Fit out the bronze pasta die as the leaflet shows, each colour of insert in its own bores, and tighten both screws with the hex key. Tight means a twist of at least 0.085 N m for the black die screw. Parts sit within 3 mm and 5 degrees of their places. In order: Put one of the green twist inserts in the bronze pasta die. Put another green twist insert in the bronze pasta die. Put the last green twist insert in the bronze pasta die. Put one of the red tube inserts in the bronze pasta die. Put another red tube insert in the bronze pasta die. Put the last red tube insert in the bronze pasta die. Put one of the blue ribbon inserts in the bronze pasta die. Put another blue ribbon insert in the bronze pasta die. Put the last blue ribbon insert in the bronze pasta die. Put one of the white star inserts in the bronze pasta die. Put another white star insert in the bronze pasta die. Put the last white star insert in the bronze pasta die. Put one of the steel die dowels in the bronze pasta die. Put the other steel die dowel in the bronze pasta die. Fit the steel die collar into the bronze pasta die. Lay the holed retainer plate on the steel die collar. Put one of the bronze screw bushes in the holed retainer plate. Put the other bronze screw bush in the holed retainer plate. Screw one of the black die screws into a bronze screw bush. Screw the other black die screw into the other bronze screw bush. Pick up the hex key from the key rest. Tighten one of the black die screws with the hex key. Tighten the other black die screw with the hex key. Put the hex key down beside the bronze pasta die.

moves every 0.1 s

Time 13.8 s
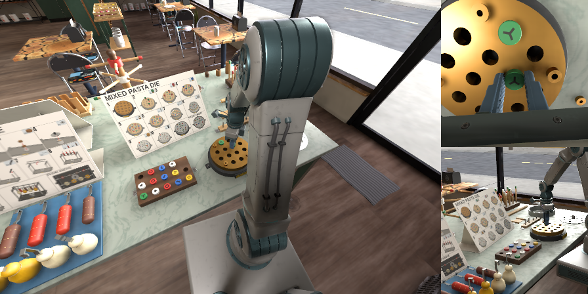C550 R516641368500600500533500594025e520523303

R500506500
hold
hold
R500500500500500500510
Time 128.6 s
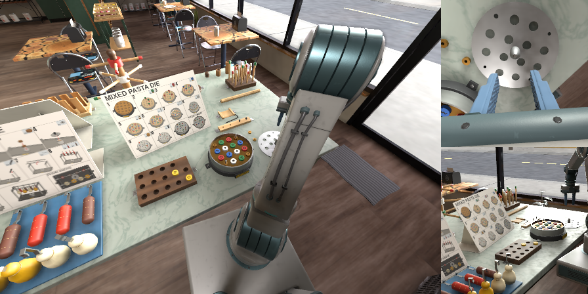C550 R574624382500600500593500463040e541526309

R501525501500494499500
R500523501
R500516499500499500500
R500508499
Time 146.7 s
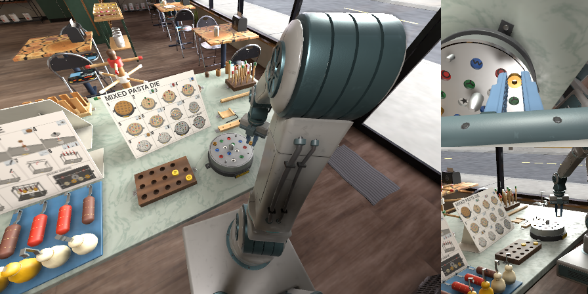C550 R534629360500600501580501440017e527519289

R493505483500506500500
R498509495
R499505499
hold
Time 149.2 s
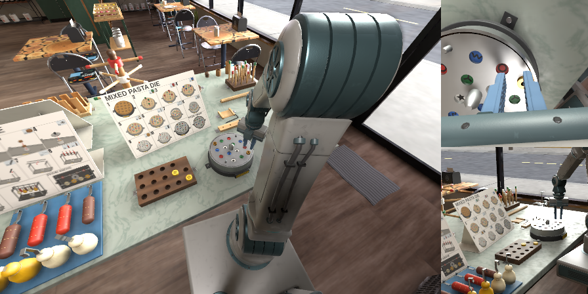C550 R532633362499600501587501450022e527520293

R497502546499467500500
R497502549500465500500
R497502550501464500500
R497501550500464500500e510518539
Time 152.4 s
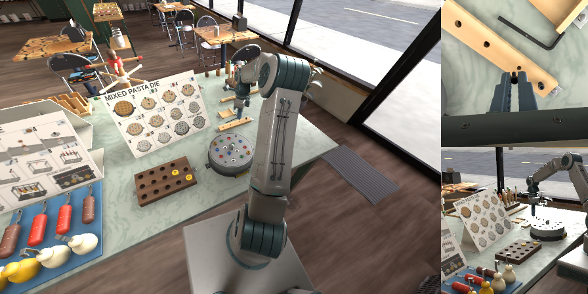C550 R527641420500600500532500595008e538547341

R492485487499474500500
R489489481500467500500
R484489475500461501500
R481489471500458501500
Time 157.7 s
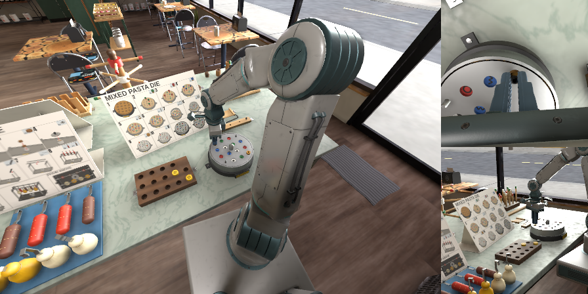C550 R494635368499600502498498600008e533524308

R501500500499554500500
R501500500499554500500
R501500500499555500500
R501500500500555500500
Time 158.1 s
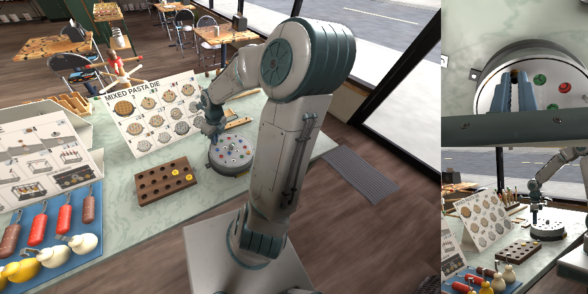C550 R494635368500600501572500569008e529524307

R501500500500555500500
R500500499499555500500
R500500499499555500500
R500500499500555500500
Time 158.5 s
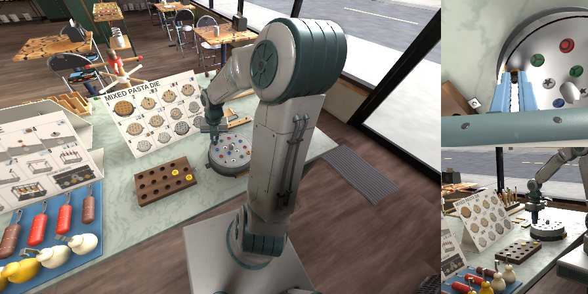C550 R494635368500600501600500492008e525523305

R500500499500555500500
R500499499500555500500
R500499500500555500500e498500499
R500499500500555501500
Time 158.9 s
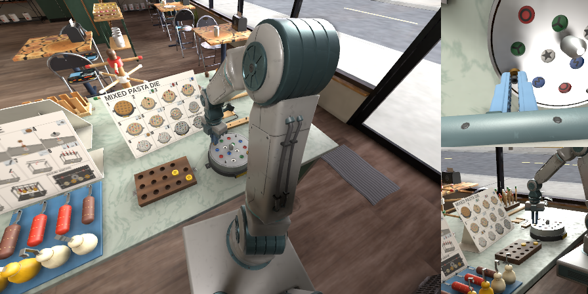C550 R495635368500600501561501421008e522523304

R500499500500555501500
R500499500500555500500
R500499500500555500500
R500499500500555500500
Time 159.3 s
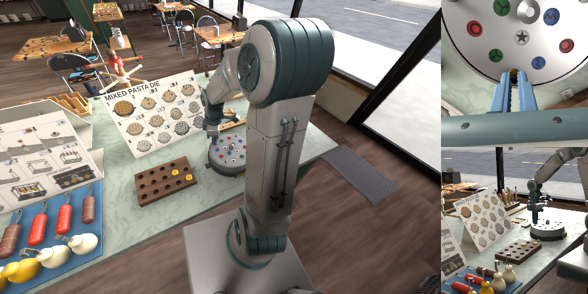C550 R495635368500600501482501402008e520523303

R500499500500555500500
R500499500500551501500
R500499500500532500500
R500499500500513500511
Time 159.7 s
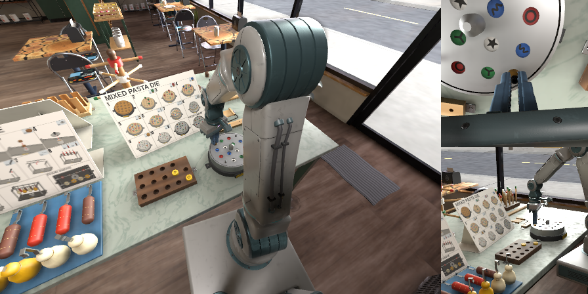C550 R494635368500600501424501435008e518522303

hold
hold
hold
R500500500500496500500
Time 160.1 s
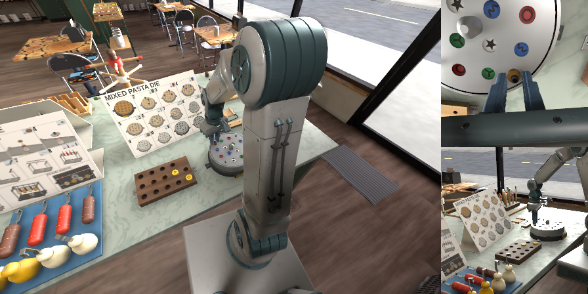C550 R494635368500600501422500438019e518522302

R500500500500478500500
R500500500500459500500
R500500500500450500500
R500500500500448500500
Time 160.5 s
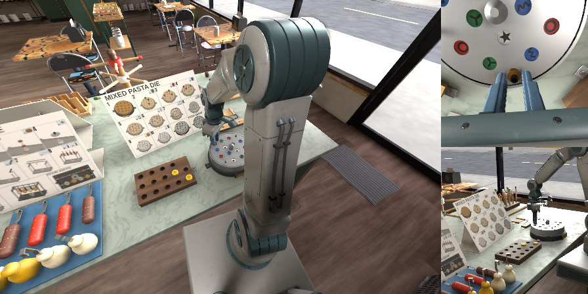C550 R494635368500600501463501407019e519522303

R500500500500448500500
R500500500500449500500e508500503
R500500500500449500500
R501500500500448500500
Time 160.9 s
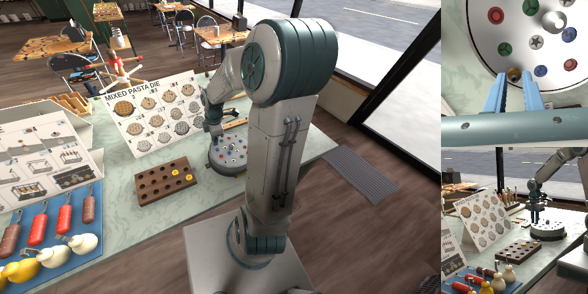C550 R494635368500600501539501408019e522523304

R500500500500448500500
R500500500500448500500
R500500500500449500500
R500500500500449500500
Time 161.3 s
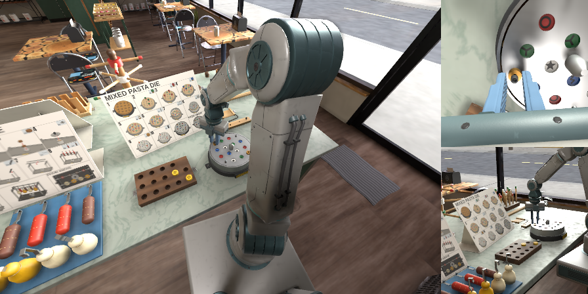C550 R494635368500600501593501463019e524523305

R500500500500448500500
R500500500500448500500
R500500500501448500500e510501503
R500500500501448500500
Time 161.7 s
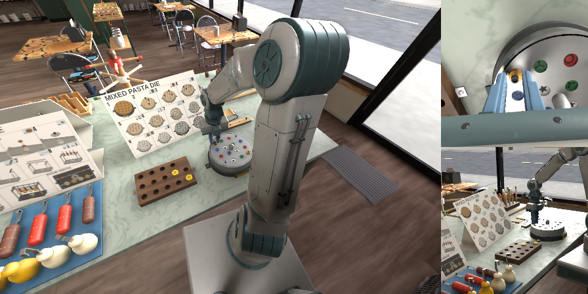C550 R494635368500600501592500540019e527523306

R501500500500449500500
R500500500500449500500
R500500500500448500500
R500500500500448500500
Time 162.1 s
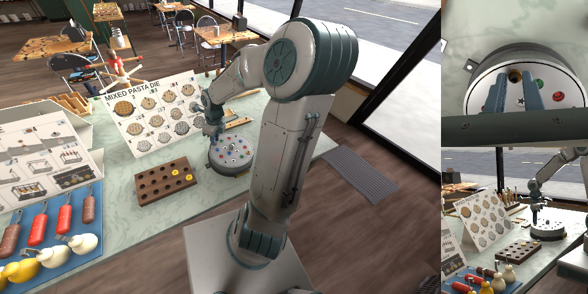C550 R494635368499600501537499593019e531524308

R500500500500449500500
R500500500501449500500
R500499500501448500500e514504505
R500500500500448500500
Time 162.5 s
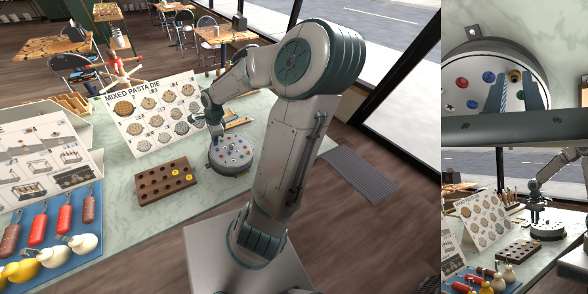C550 R494635368500600501460499592019e536525310

R501500500500449500500
R500500500501449500500
R500500500501448500500
R500500500500448500500
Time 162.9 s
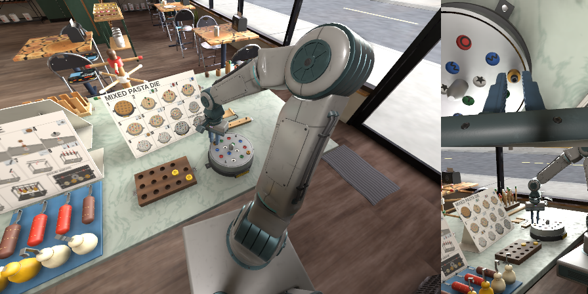C550 R494635368500600501407499537019e543528313

R500500500500449500500e524512513
R500500500500449500500
R500500500500449500500
R500500500501452500500
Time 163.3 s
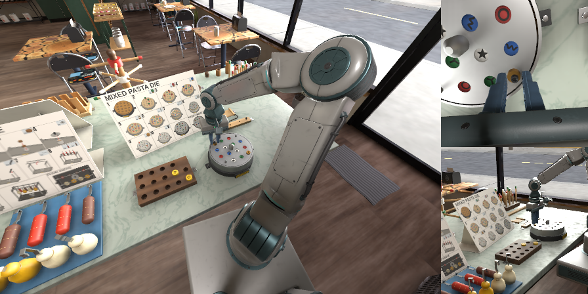C550 R494635368500600501408500461019e553534319

R500500500501470500500
R500500500500490500500
hold
hold
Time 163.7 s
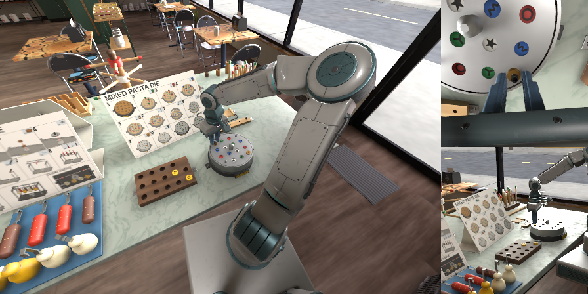C550 R494635368500600501422500438019e557536321

hold
R500500500500500500481
hold
R500500500
hold
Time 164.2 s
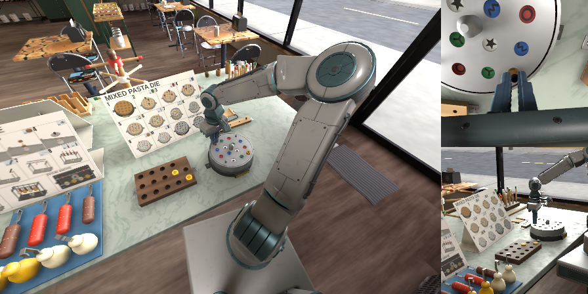C550 R494635368500600501422500438008e557536321

R500500500500504500500
R500500500500523500500
R500501500500544500500
R500501500499553500500
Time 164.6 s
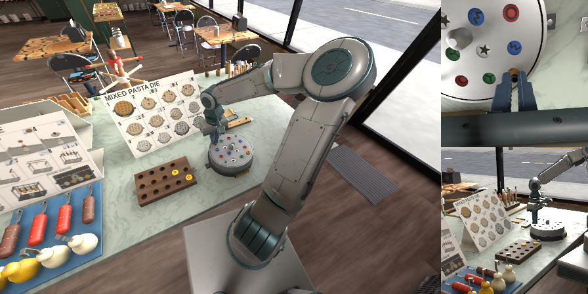C550 R494635368500600501405500468008e552533318

R500501500499555500500
R500501500500555500500
R500501500500555500500
R500501500500555500500
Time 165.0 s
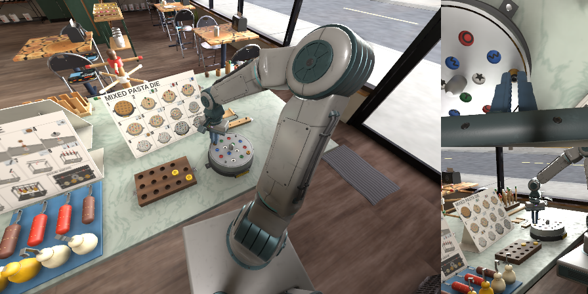C550 R494635368499600501413499549008e542527313

R500501500500555500500
R499501500499554500500
R499501500499554500500
R499501500500555500500
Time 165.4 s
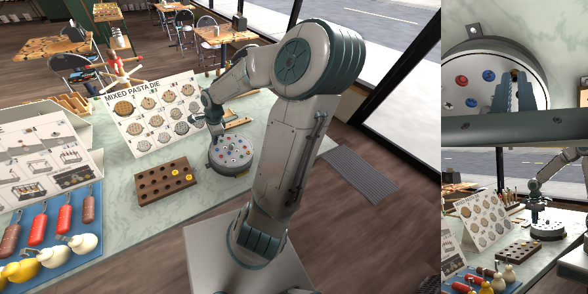C550 R494635368500600501477499597008e534525309

R499501500500555500500
R499501500499555500500e492499498
R499501500499555500500
R499501500500555500500
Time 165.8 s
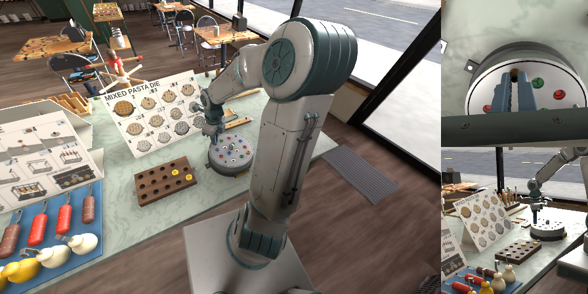C550 R494635368500600501557499582008e529524307

R499501500500554500500
R499501500500554501500
R500501501500555501500
R500501501500555500500
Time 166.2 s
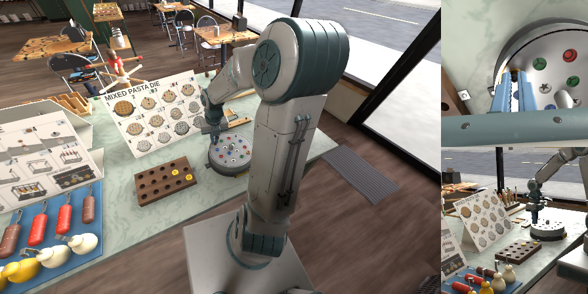C550 R494635368500600501599500513008e525523305

R500501501499555500500
R500501501500555500500
R500501501500555500500
R500501501500555500500e497500500
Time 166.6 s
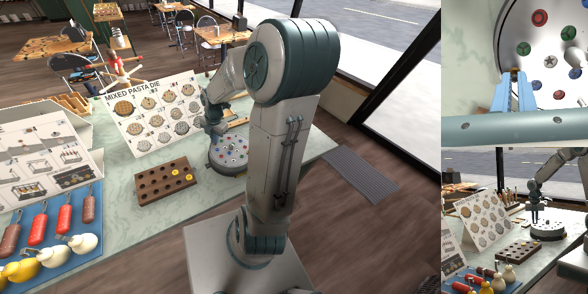C550 R494635368500600501576501435008e522523304

R500501500500555500500
R500502500500555500500
R500502500500554500500
R500502500500554500500
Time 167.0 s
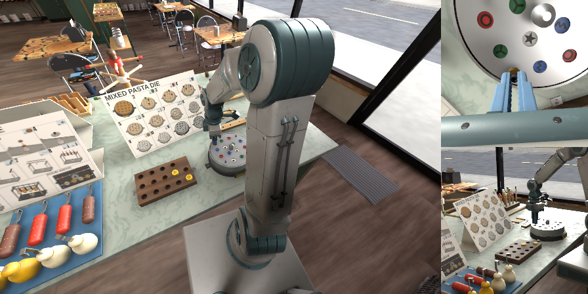C550 R494635368500600501503501400008e520523304

R500502500500555500500
R500502500500555500500
R500502500500551500500
R500502500500533500500
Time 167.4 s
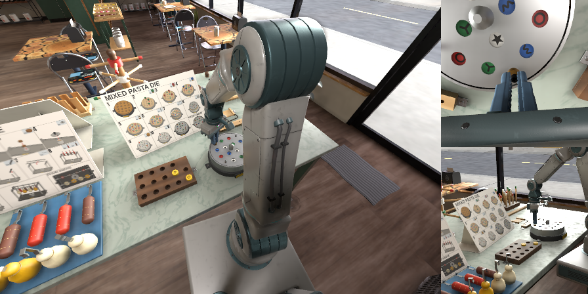C550 R494635368500600501430501429008e518522303

R500501500500513500511
hold
hold
hold
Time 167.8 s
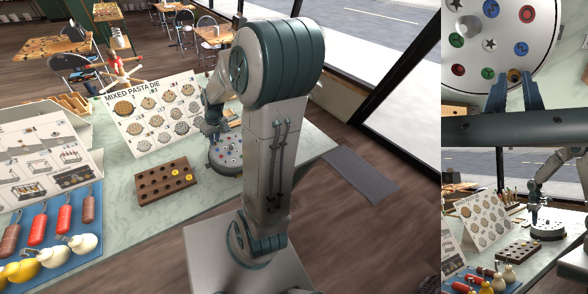C550 R494635368500600501422501438019e517522302

R500500500500496500500
R500500500500478500500
R500500500500459500500
R501500500500450500500
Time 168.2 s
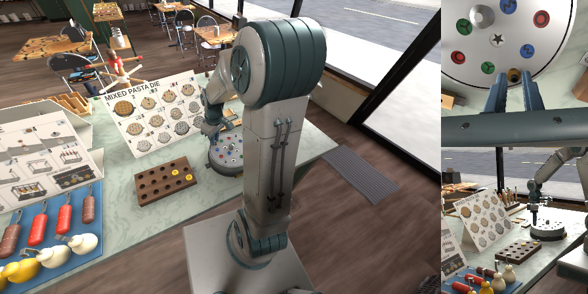C550 R494635368500600501445501416019e518522303

R500500500500448500500e508500503
R500500500500448500500
R500500500500449500500
R500500500500449500500
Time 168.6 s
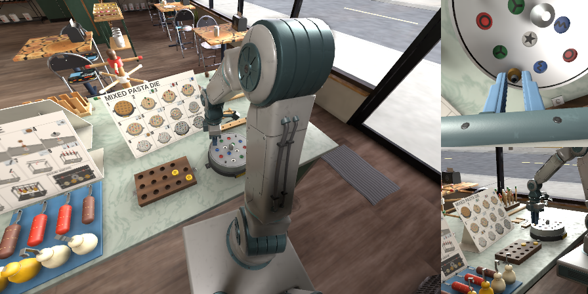C550 R494635368500600501521501402019e521523304

R500500500500448500500
R500500500500448500500
R500500500500448500500
R500500500500448500500
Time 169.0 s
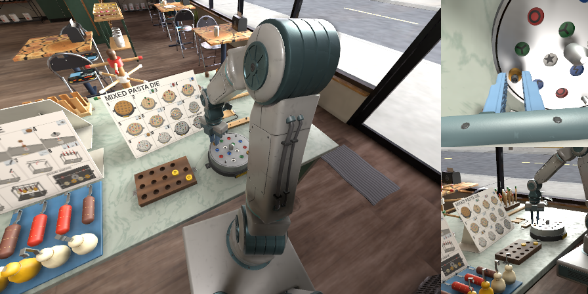C550 R494635368500600501584501446019e523523305

R500500500500449500500
R500500500500449500500
R500500500500448500500e510501503
R500500500500448500500
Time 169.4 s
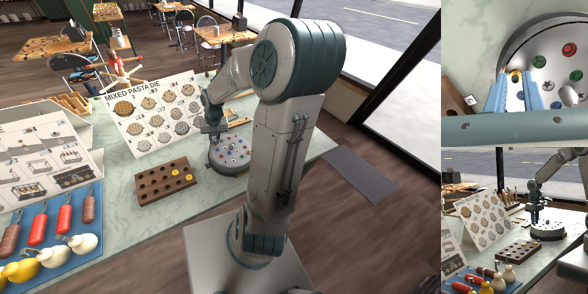C550 R494635368500600501598500521019e526523306

R501500500501449500500
R500500500501449500500
R500500500500448500500
R500500500500448500500
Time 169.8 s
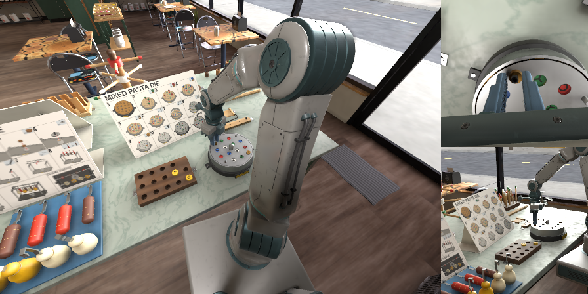C550 R494635368499600501555499584019e529524307

R500500500500448500500
R500500499500448500500e513503506
R500500500500449500500
R500500500501449500500
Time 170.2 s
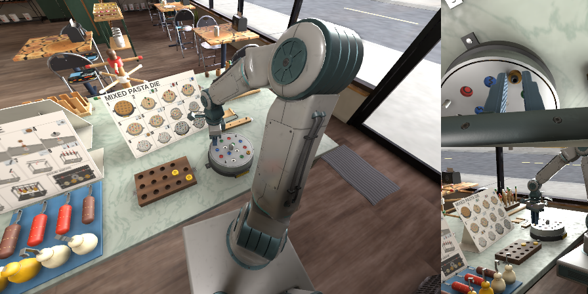C550 R494635368500600500479499598019e534525309

R500500500501448500500
R500500500500448500500
R500499501500449500500e519507509
R500500500501449500500
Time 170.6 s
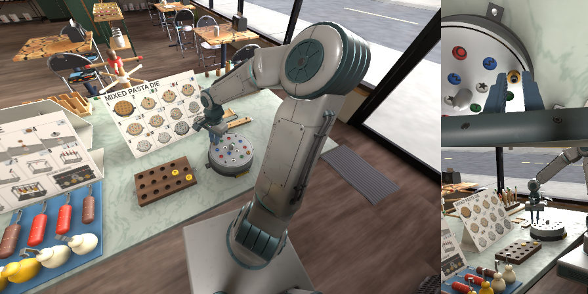C550 R494635368500600501416499554019e541527312

R500500500501448500500
R500500500500448500500
R500500500500449500500
R501500500500449500500
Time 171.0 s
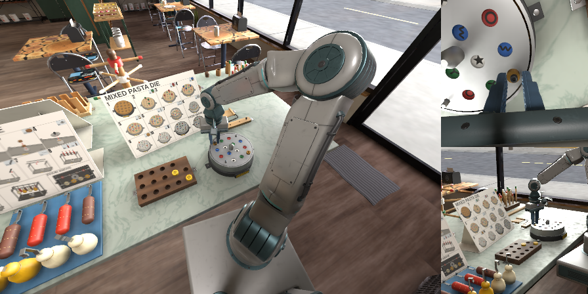C550 R494635368500600501402500479019e550532317

R500500500500452500500
R500500500500470500500
hold
hold
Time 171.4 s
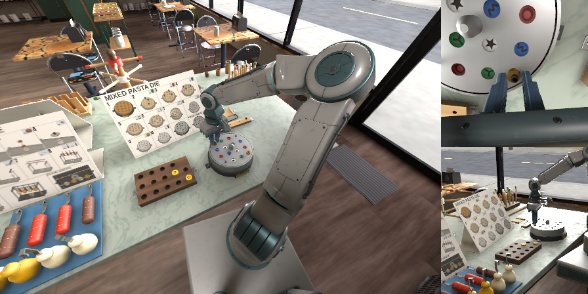C550 R494635368500600501422500437019e556536321

hold
hold
R500500500500500500481
hold
hold
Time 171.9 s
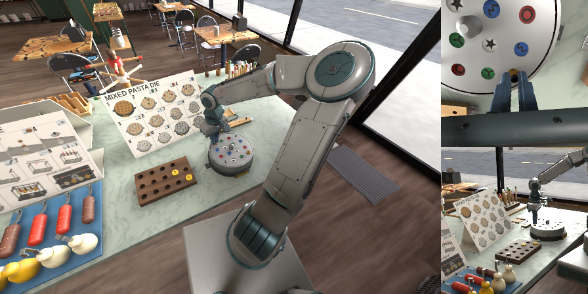C550 R494635368500600501422500438008e556536321

hold
R500501500500504500500
R500501500500523500500
R500501500500544500500
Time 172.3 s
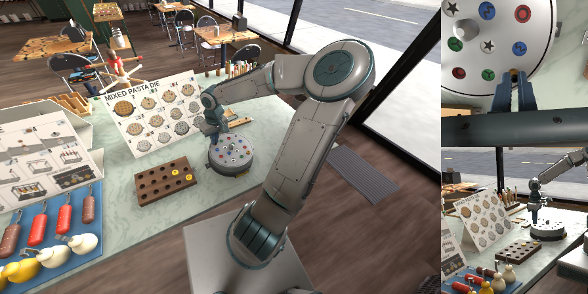C550 R494635368500600501414500450008e554534319

R500501500500553500500
R500501500500555500500
R500501500500555500500
R500501500500555500500
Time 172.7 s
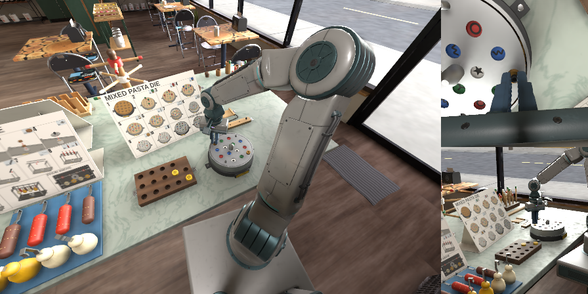C550 R494635368499600501404499529008e543528313

R500501500499555500500
R500501500499555500500
R500501500500555500500
R500501500500555500500e488497496
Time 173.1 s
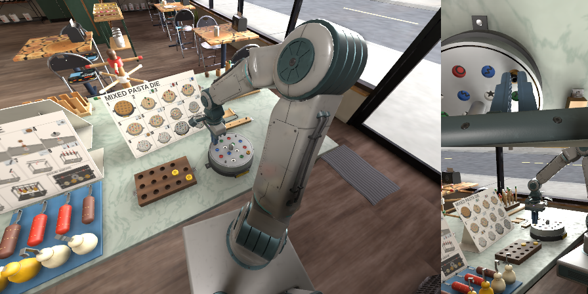C550 R494635368499600501458499591008e535525309

R500502500499555500500
R500502500499554500500
R500502500499554500500
R500502500499555500500
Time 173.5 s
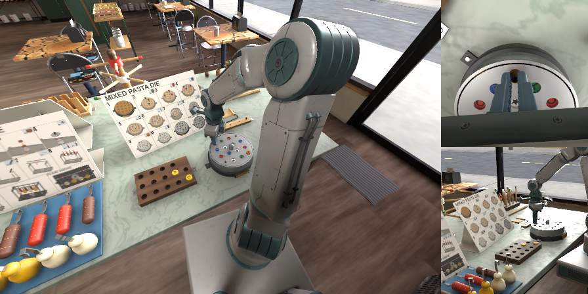C550 R494635368499600501538499592008e530524307

R500502500499555500500
R500502500500555500500
R500502500500555500500
R500502500499555500500
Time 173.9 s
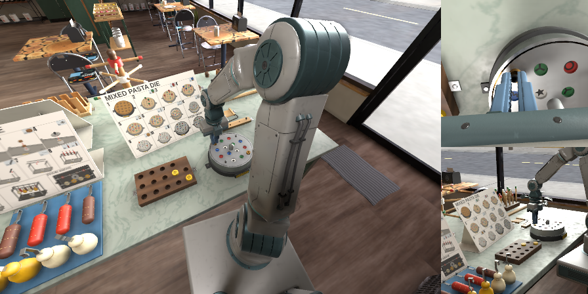C550 R494635368500600502594500533008e526523306

R500502501499555500500
R500502501499555500500
R500502501500554500500
R500502501500554500500e497500499
